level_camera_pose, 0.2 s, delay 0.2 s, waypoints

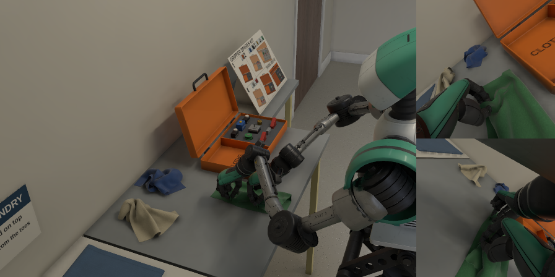R 108 1010 1258, 0 100 0, -92 0 39, 0, tips 17 49 120, 23 56 125, 2 50 122, -10 43 56, -22 42 51. L 15 1014 1308, 1 100 0, 93 -1 -36, 0, tips 16 -42 122, 23 -56 124, 6 -56 124, -10 -43 56, -22 -42 51. Base. Camera 1838, -3 51 86, 100 6 0
R527752565500600500408500539000t500500500i500500500m500500500r500500500l500500500 L504754577501600500593499464000t500500500i500500500m500500500r500500500l500500500 B500500500

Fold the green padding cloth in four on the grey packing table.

R528752568500600500408500539000t503524486i497482492m503490494l501499500 L505754580501600500593499464000t501493497i499503499m500503499l501500500 B500513500
